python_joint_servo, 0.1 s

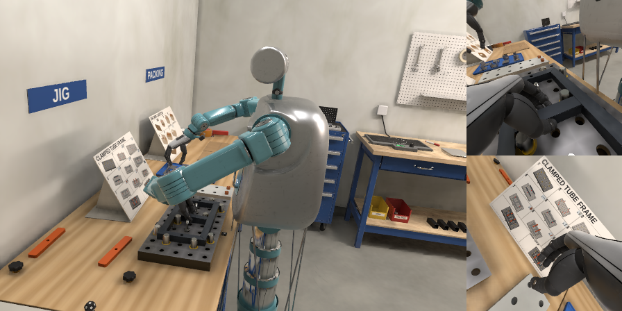R joints 71 71 -87 113 56 -44 34, 462 -300 168, 0 0 -100, 94 35 0, 30, tips 15 24 124, 24 70 125, 7 70 125. L joints 62 22 -96 79 118 -53 -46, 307 0 58, -51 -4 -86, 1 100 -5, 20, tips 15 -29 124, 23 -65 125, 6 -64 125. Torso joints 430. Base. Camera 47 1239 733, 9 -95 -30, -99 -12 10
right.servo_j([1.244, 1.239, -1.527, 1.977, 0.974, -0.760, 0.597])
right.gripper.move(0.030)
right.move_thumb(0.015, 0.024, 0.124)
right.move_index(0.024, 0.070, 0.125)
right.move_middle(0.007, 0.070, 0.125)
left.servo_j([1.083, 0.386, -1.684, 1.379, 2.062, -0.926, -0.796])
left.gripper.move(0.020)
left.move_thumb(0.015, -0.029, 0.124)
left.move_index(0.023, -0.065, 0.125)
left.move_middle(0.006, -0.064, 0.125)
torso.move(0.430)
base.move(0.000, 0.000, 0.000)

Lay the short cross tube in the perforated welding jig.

left.servo_j([1.080, 0.384, -1.683, 1.375, 2.062, -0.926, -0.798])
left.gripper.move(0.005)
left.move_thumb(0.016, -0.046, 0.118)
left.move_index(0.022, -0.056, 0.123)
left.move_middle(0.006, -0.057, 0.122)
